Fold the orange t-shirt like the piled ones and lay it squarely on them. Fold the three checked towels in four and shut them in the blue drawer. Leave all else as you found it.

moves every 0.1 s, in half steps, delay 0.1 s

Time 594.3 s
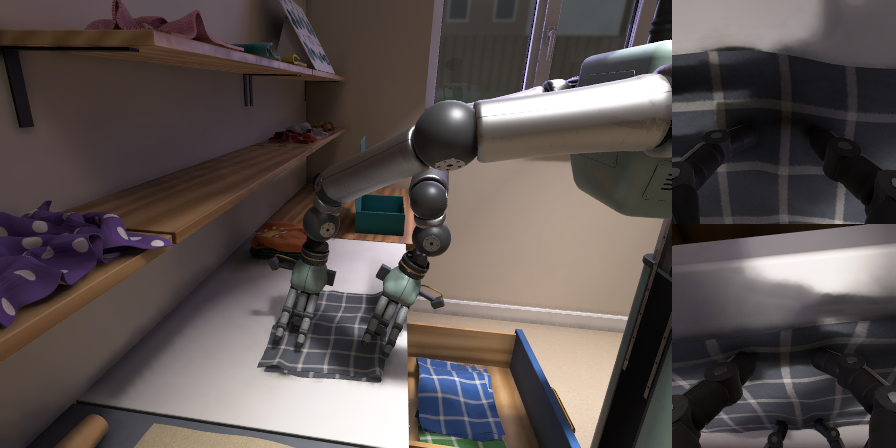C518 R526625444460591508481501402037t500471645i523602629m500526646r477598633e564522501 L483623448483598504519499598034t500527645i523399630m500474646r477398629e541517398

Rt500504500m500496500 Lm500504500
Rm500496500 Lt500495500m500504500
Rt500505500m500496500 Lm500504500
Rm500496500 Lt500496500
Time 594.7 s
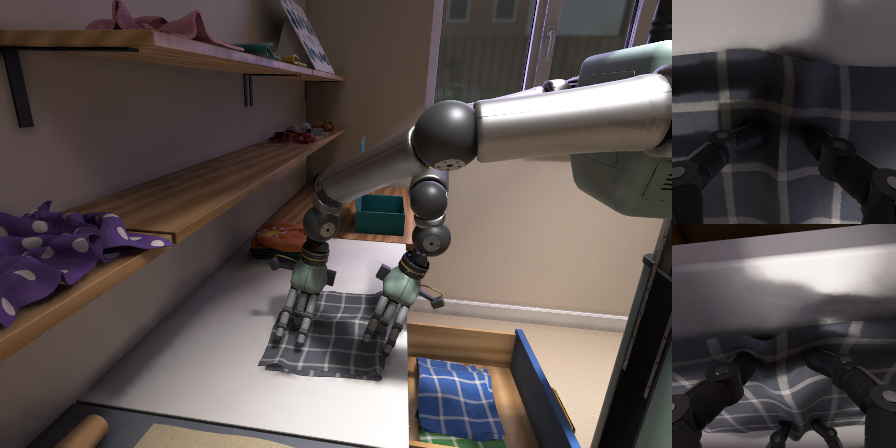C518 R526625444460591509481501402032t500472645i523602629m500522646r477598633e564522501 L483623448483598504519499598027t500523645i523399630m500478646r477398629e541517398

R502508498m500496500 Lt500496501m500504501
Rt500505500m500496500
Rm500496500 Lt500496500m500504500
Rt500505500m500496500 Lt500495500m500505500
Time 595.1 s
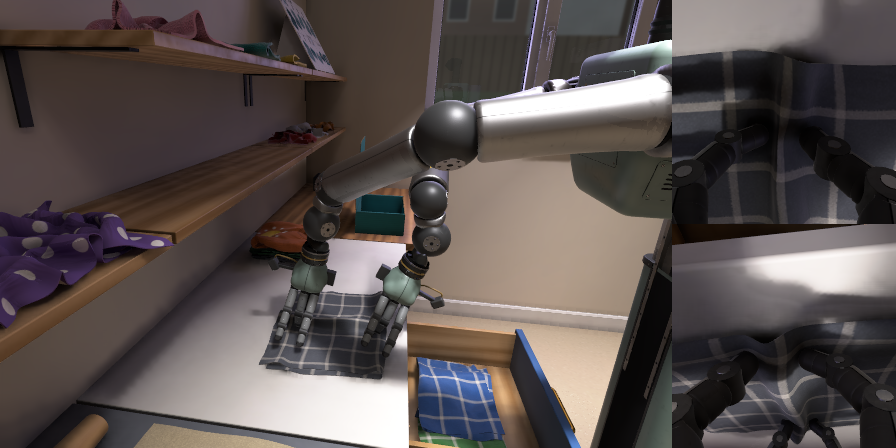C518 R526625444460591509481501402027t500473645i523602629m500517646r477598633e564522501 L483623448483598504519499598020t500520645i523399630m500482647r477398629e541517398

R502508498t500505500m500496501 Lt500495500m500505500
Rm500496501 Lt500495500m500504500
Rt500506500m500495500 Lt500495500m500504500
Rm500494500 Lt500495500m500504500
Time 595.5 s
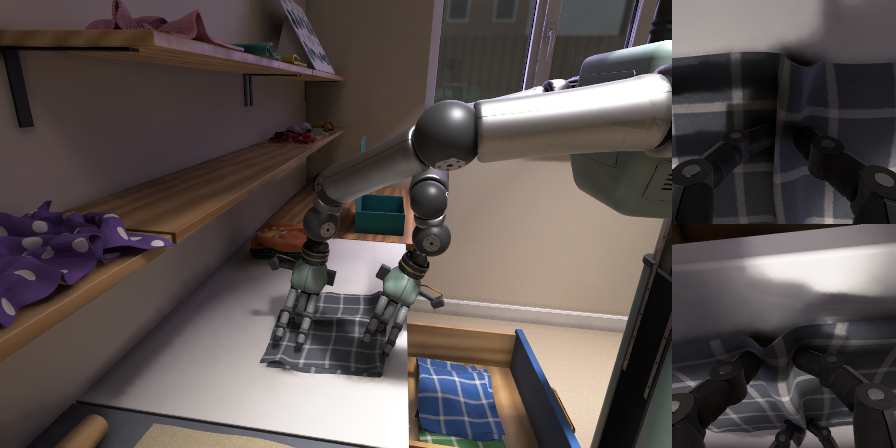C518 R526625444460591509481501402021t500474645i523602629m500513647r477598633e564522501 L483623448483598504519499598010t500515645i523399630m500487646r477398629e541517398

Rt500506500m500494500 Lm500504500
Rt500506500m500494500 Lt500496500m500504500
Rt500507499m500494499 Lt500501500m500505500
Rt500507499m500493499 Lt500501500m500505500
